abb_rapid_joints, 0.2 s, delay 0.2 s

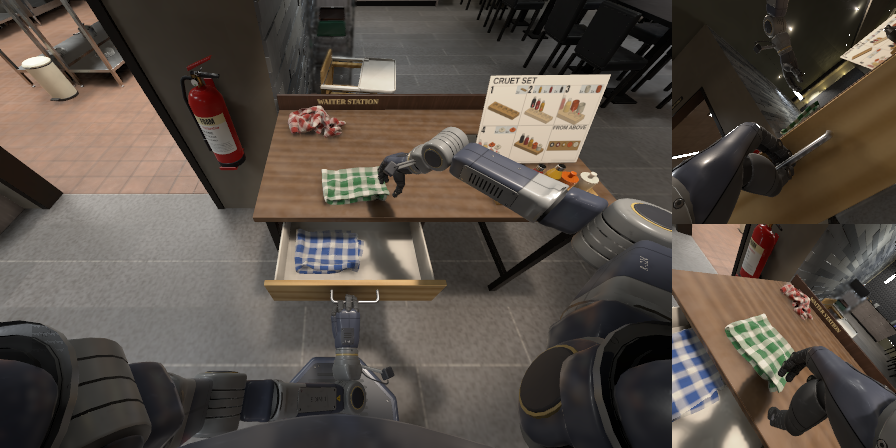R joints 42 78 -91 79 67 -50 18, 613 -160 933, 0 0 -100, 91 41 0, 46, tips 15 17 124, 24 77 125, 6 77 125, -10 40 66, -21 39 60. L joints -47 5 -44 46 -91 -92 131, 342 -44 724, 84 0 -54, -54 0 -84, 0, tips 17 -42 122, 25 -51 125, 6 -48 123, -10 -42 56, -22 -42 51. Torso joints 600. Base. Head 0 54. Camera 110 -2 1451, 58 0 -82, 0 -100 0
T_ROB_R: MoveAbsJ [41.5,77.7,-91.4,79.1,67.1,-50.4,18.4], vmax, fine, tool0;
T_ROB_R: g_MoveTo 45.6;
T_ROB_R: Set_thumb [15.0,16.9,124.0];
T_ROB_R: Set_index [23.9,77.5,125.0];
T_ROB_R: Set_middle [6.4,77.5,125.2];
T_ROB_R: Set_ring [-9.9,40.2,66.1];
T_ROB_R: Set_little [-21.3,38.9,59.6];
T_ROB_L: MoveAbsJ [-46.8,4.6,-44.0,46.1,-90.8,-91.6,130.6], vmax, fine, tool0;
T_ROB_L: g_MoveTo 0.0;
T_ROB_L: Set_thumb [16.7,-41.8,122.4];
T_ROB_L: Set_index [24.5,-51.2,125.5];
T_ROB_L: Set_middle [6.4,-47.7,123.3];
T_ROB_L: Set_ring [-9.8,-42.3,55.9];
T_ROB_L: Set_little [-22.0,-42.2,50.8];
Set_torso [600.4];
Set_base [0.0,0.0,0.0];
Set_head [0.0,54.4];

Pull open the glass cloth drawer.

T_ROB_R: MoveAbsJ [41.7,77.8,-91.5,79.4,66.9,-50.4,18.7], vmax, fine, tool0;
T_ROB_R: g_MoveTo 45.7;
T_ROB_R: Set_thumb [15.1,16.8,124.0];
T_ROB_R: Set_index [23.8,77.5,125.0];
T_ROB_R: Set_middle [6.4,77.8,125.1];
T_ROB_R: Set_ring [-9.9,40.3,66.2];
T_ROB_R: Set_little [-20.8,39.0,59.3];
T_ROB_L: MoveAbsJ [-54.0,3.9,-48.0,47.4,-84.2,-100.3,129.7], vmax, fine, tool0;
T_ROB_L: Set_thumb [20.2,-75.8,101.8];
T_ROB_L: Set_index [17.5,-29.4,114.2];
T_ROB_L: Set_middle [4.0,-33.8,113.3];
T_ROB_L: Set_ring [-10.7,-42.2,56.2];
T_ROB_L: Set_little [-21.3,-41.4,51.4];
